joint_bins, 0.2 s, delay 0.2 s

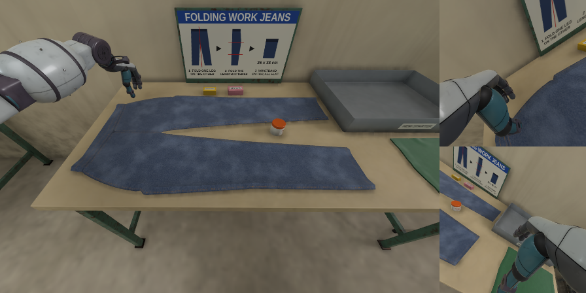R joints 39 146 -44 111 1 25 126, 515 -651 1099, 0 0 -100, 100 0 0, 119, tips 21 -14 152, 30 130 154, 6 130 155. L joints 109 46 -74 65 67 -56 21, 983 414 883, 1 0 -100, -100 0 -1, 55, tips 21 -20 153, 30 -96 155, 6 -96 154. Torso joints 364. Base. Head 0 49. Camera 235 0 1312, 66 0 -75, 0 -100 0

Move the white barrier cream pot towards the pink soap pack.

128 128 128 128 128 128 128 255 128 128 128 128 128 128 128 128 128 128 128 128 128 128 128 127 119 128 128 128 128 128 128 128 128 128 128 128 128 128 128 128
